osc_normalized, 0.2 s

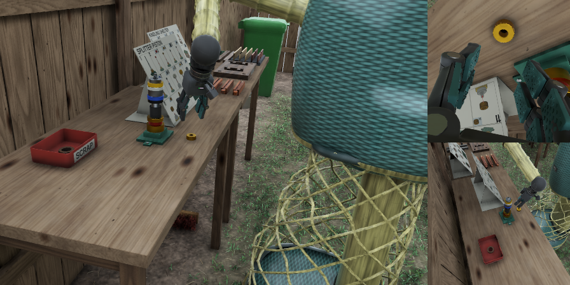R 485 165 897, 30 -25 -92, 64 77 0, 53. Base. Camera -53 1209 1304, 36 -84 -40, -91 -42 6

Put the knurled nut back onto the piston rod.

[-0.017, -0.006, -0.140, 0.210, 0.219, -0.214, 0.04, 0.000, 0.000, 0.000]
